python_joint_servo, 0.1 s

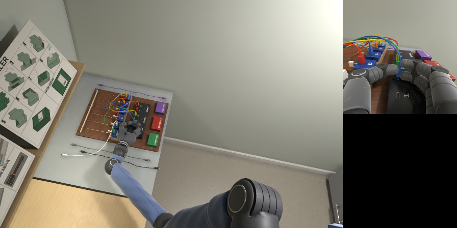R joints 20 -3 44 72 55 4 80, 591 -838 64, -9 -97 -21, -99 7 8, 2, tips 0 -15 159, 15 10 160, -15 10 160. Torso joints 934. Base. Camera 391 41 1557, -1 -56 -83, -98 -16 12
arm.servo_j([0.354, -0.056, 0.764, 1.257, 0.956, 0.075, 1.403])
arm.gripper.move(0.002)
arm.move_thumb(0.000, -0.015, 0.159)
arm.move_index(0.015, 0.010, 0.160)
arm.move_middle(-0.015, 0.010, 0.160)
torso.move(0.934)
base.move(0.000, 0.000, 0.000)

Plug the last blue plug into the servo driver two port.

arm.servo_j([0.350, -0.062, 0.765, 1.274, 0.950, 0.044, 1.387])
arm.gripper.move(0.001)
arm.move_thumb(0.000, -0.006, 0.153)
arm.move_index(0.015, 0.003, 0.157)
arm.move_middle(-0.015, 0.004, 0.157)
